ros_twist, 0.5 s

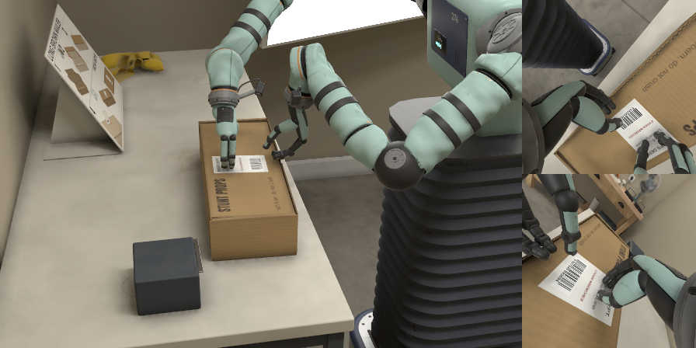R 574 45 103, 0 2 -100, 19 98 2, 14, tips 13 28 103, 17 55 104, 3 54 104. L 482 44 120, 77 -7 -64, 64 4 77, 18, tips 13 -24 104, 18 -55 105, 4 -55 105. Base. Camera 737 1371 818, -15 -86 -49, -98 17 0

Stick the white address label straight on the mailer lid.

right_twist: {linear: {x: -0.012, y: 0.003, z: 0.000}, angular: {x: 0.00, y: 0.00, z: 0.00}}
right_gripper: {position: 0.022}
right_thumb: {thumb_x: 0.000, thumb_y: 0.000, thumb_z: 0.000}
right_index: {index_x: 0.000, index_y: 0.000, index_z: 0.000}
right_middle: {middle_x: 0.000, middle_y: 0.000, middle_z: 0.000}
left_twist: {linear: {x: -0.029, y: 0.125, z: 0.069}, angular: {x: 0.07, y: -0.23, z: 0.00}}
left_gripper: {position: 0.040}
left_thumb: {thumb_x: 0.000, thumb_y: 0.021, thumb_z: 0.000}
left_index: {index_x: 0.000, index_y: -0.021, index_z: 0.000}
left_middle: {middle_x: 0.000, middle_y: -0.021, middle_z: 0.000}
cmd_vel: {linear: {x: 0.000, y: 0.000}, angular: {z: 0.000}}
